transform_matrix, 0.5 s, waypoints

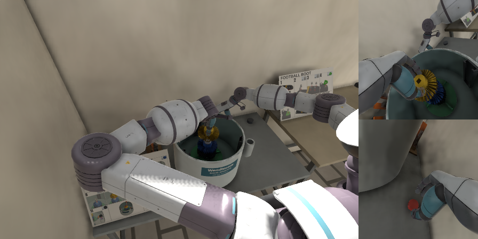R 903 -46 77, 1 -1 -100, 39 92 0, 55, tips 21 20 153, 33 95 155, 9 96 154. L 654 153 297, 1 -1 -100, -92 40 -1, 40, tips 22 -27 153, 34 -88 155, 9 -86 154. Base. Camera -14 474 1021, 72 -18 -67, -27 -96 -3
right matrix: -0.921 0.388 0.011 0.903 0.388 0.922 -0.009 -0.046 -0.013 -0.004 -1.000 0.077; gripper: 0.055; thumb: 0.021 0.020 0.153; index: 0.033 0.095 0.155; middle: 0.009 0.096 0.154
left matrix: -0.402 -0.916 0.009 0.654 -0.916 0.402 -0.009 0.153 0.005 -0.012 -1.000 0.297; gripper: 0.040; thumb: 0.022 -0.027 0.153; index: 0.034 -0.088 0.155; middle: 0.009 -0.086 0.154
base: 0.000 0.000 0.000

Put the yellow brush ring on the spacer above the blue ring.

right matrix: -0.921 0.388 0.011 0.903 0.388 0.922 -0.008 -0.046 -0.013 -0.004 -1.000 0.077; index: 0.034 0.095 0.155
left matrix: -0.402 -0.916 0.008 0.653 -0.916 0.402 -0.010 0.153 0.006 -0.012 -1.000 0.286; gripper: 0.025; thumb: 0.024 -0.045 0.149; index: 0.033 -0.077 0.153; middle: 0.009 -0.078 0.152
